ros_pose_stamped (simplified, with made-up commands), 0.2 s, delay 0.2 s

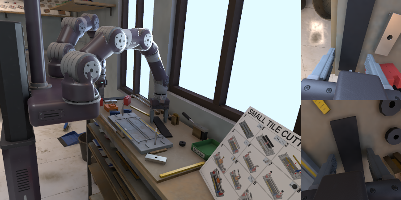R 504 -14 28, 0 0 -100, 96 -27 0, 66. L 333 457 42, 0 0 -100, -6 -100 0, 66. Base. Camera -116 -946 497, 49 82 -30, 86 -50 6
right_pose: {position: {x: 0.5042, y: -0.0143, z: 0.0279}, orientation: {x: 0.798, y: 0.603, z: -0.002, w: 0.001}}
right_gripper: {position: 0.0660}
left_pose: {position: {x: 0.3327, y: 0.4571, z: 0.0424}, orientation: {x: 1.000, y: -0.030, z: 0.001, w: 0.002}}
left_gripper: {position: 0.0660}
base: {forward: 0.0000, left: 0.0000, turn_left: 0.000}

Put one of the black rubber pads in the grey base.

right_pose: {position: {x: 0.5035, y: -0.0148, z: 0.0264}, orientation: {x: 0.798, y: 0.603, z: 0.000, w: 0.002}}
left_pose: {position: {x: 0.3323, y: 0.4575, z: 0.0285}, orientation: {x: 1.000, y: -0.029, z: 0.002, w: -0.001}}
base: {forward: 0.0000, left: -0.0001, turn_left: 0.000}
